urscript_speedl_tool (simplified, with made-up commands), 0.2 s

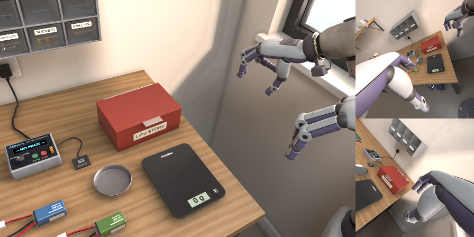R 244 434 628, -17 97 16, -79 -23 57, 67, tips 17 9 137, 26 93 138, 6 93 138, -11 31 89. L 267 315 272, 0 100 0, 84 0 -54, 106, tips 17 12 136, 28 -115 137, 5 -116 138, -18 -116 134. Camera 723, 6 68 73, 100 -9 0

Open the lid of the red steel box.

right: speedl(in_tool([0.112, 0.103, 0.161, -0.48, -0.08, 0.10]), a=5)
right: rq_move(137)
right: set_thumb([0.000, 0.028, 0.000])
right: set_index([-0.003, -0.034, 0.001])
right: set_middle([0.000, -0.039, 0.000])
right: set_ring([0.000, 0.000, 0.000])
left: speedl(in_tool([0.000, 0.000, 0.000, 0.00, 0.00, 0.00]), a=5)
left: rq_move(0)
left: set_thumb([0.000, 0.000, 0.000])
left: set_index([0.000, 0.000, 0.000])
left: set_middle([0.000, 0.000, 0.000])
left: set_ring([0.000, 0.000, 0.000])
